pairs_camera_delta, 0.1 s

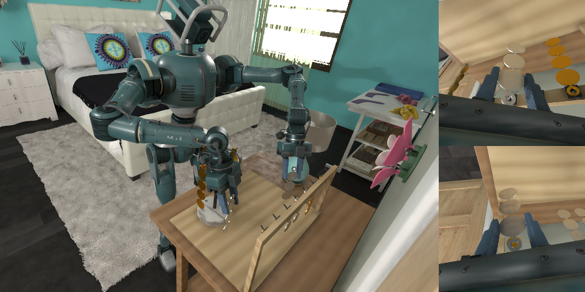R 32 175 695, 19 92 34, 57 -38 72, 41. L 261 105 846, -3 98 19, 98 0 18, 41. Base. Camera 750, 9 -86 -51

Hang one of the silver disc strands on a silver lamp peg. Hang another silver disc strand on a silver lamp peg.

R: position x=-48 y=-17 z=+9 rotation rx=+0.9 ry=-5.2 rz=-2.5 grip=-6 | L: position x=-23 y=-9 z=+1 rotation rx=-1.3 ry=+12.9 rz=+7.6 grip=-6 | base forward=+0 left=+0 turn_left=+0.0
